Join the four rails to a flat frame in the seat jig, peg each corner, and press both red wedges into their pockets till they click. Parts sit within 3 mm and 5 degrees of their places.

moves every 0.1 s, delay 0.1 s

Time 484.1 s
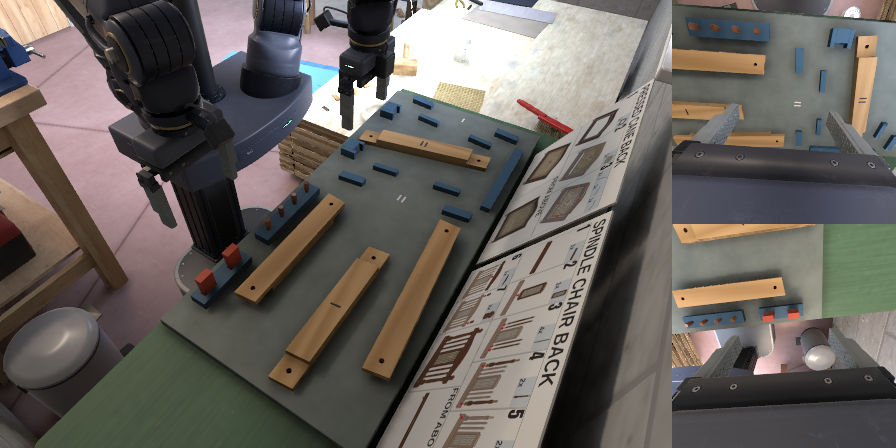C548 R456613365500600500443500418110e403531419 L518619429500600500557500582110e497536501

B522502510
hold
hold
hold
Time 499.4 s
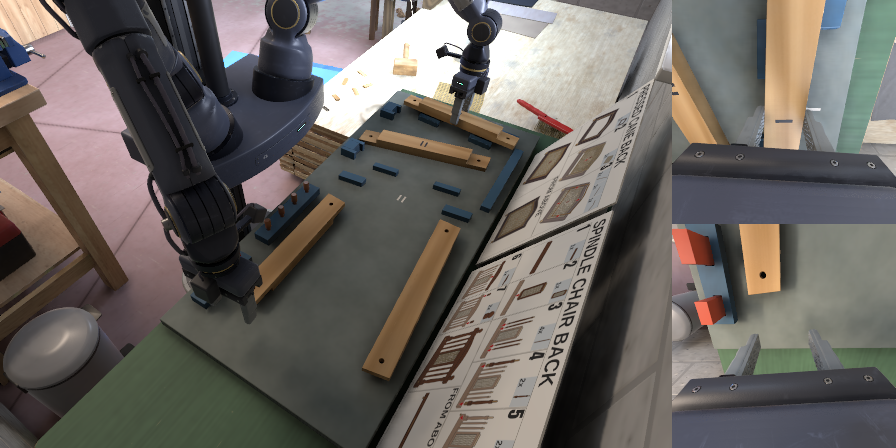C548 R460657346499600500588500452060e429543392 L584669497493599492563510577045e540555532

L501501503502500499500
L500503502503500497500
L501505501504500497500
L502505500504500497500
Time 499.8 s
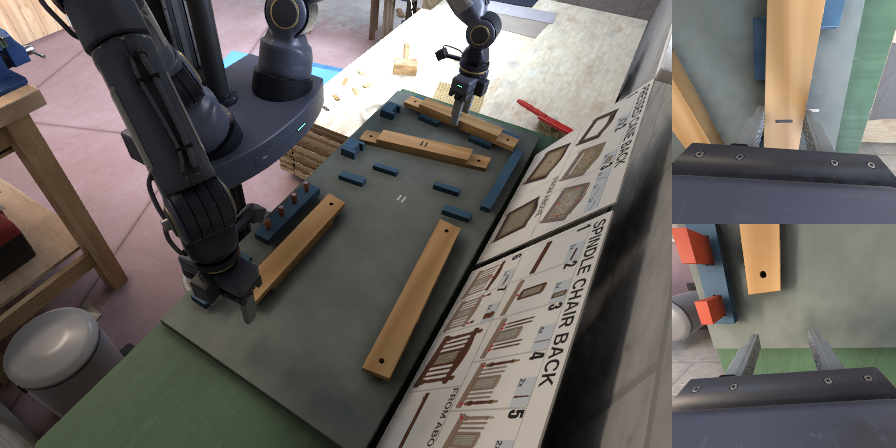C548 R460657346500600500588500452060e429543392 L584670498496600495563507577045e540556531

L502504499503500496500
L501504500503500497500
L501503500502500498500
hold
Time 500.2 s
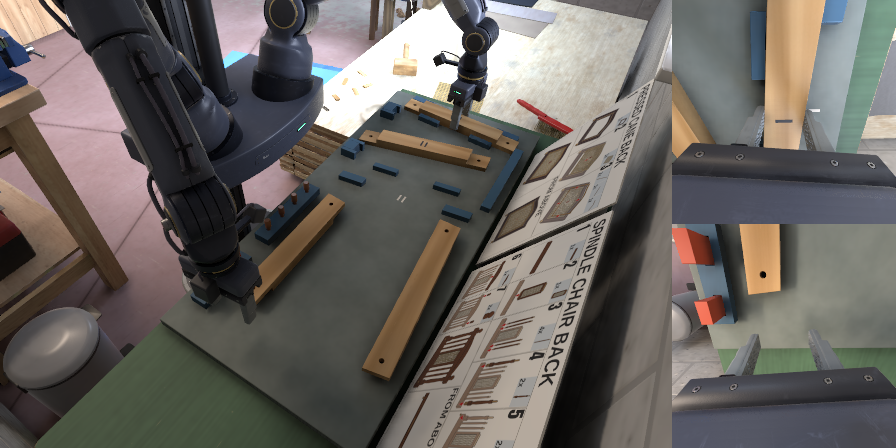C548 R460657346500600500588500452060e429543392 L585672497499600500564501577045e540556527

hold
L501499500500500499515
hold
hold
hold
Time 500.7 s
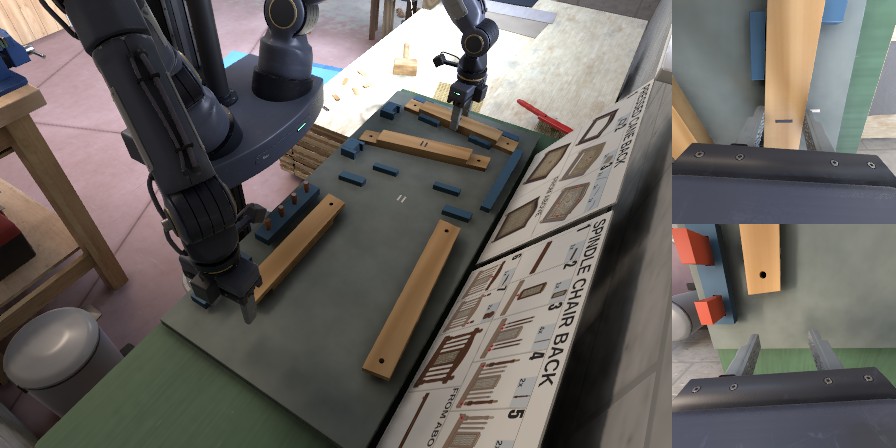C548 R460657346499600500588500452060e429543392 L585672497500600500564500577051e540556526

hold
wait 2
L499498501
L499489501
L498479499
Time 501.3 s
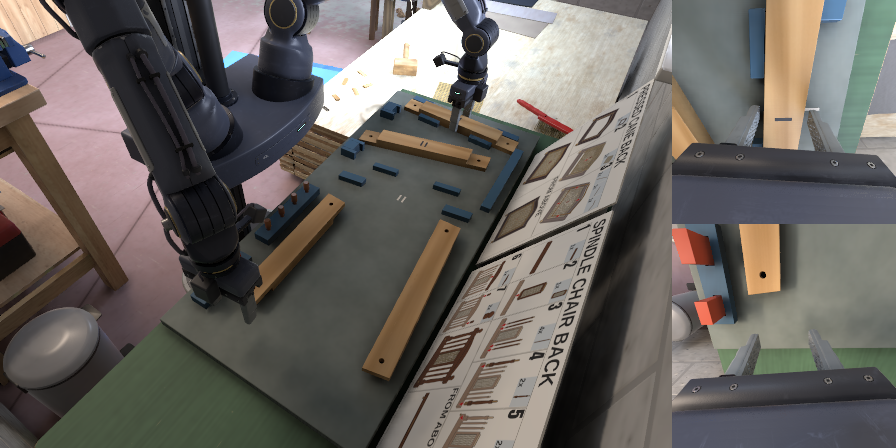C548 R460657346499600500588500452060e429543392 L585672497500600500564500577060e540555526

L489475490500496500500
L478478481500492500500
L467486471500489501500
L463495466500489501500
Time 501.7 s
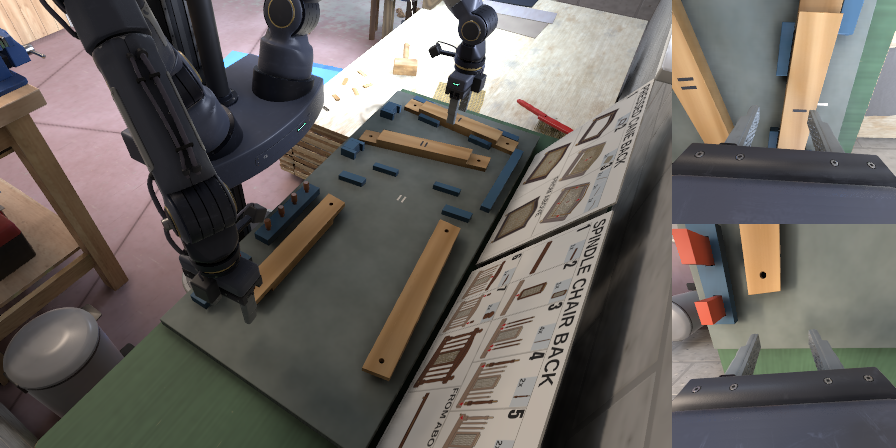C548 R460657346499600500588500452060e429543392 L581663493500600500559500581060e535550525

L462499466500488500500
L463500467500489500500
L468500472500490500500
L475501478500492500500
